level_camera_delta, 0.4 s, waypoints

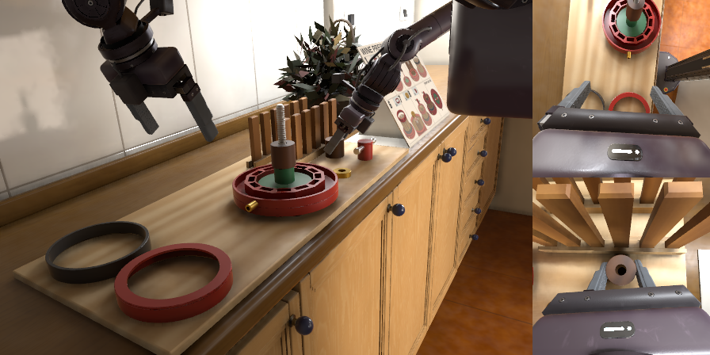R 147 319 1060, -50 82 28, 48 -1 88, 47. L -140 143 623, 25 89 38, 83 0 -55, 110. Base. Camera 360, -3 35 94, 100 7 0

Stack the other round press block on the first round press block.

R451391409500500500491 L499500500 B500500500
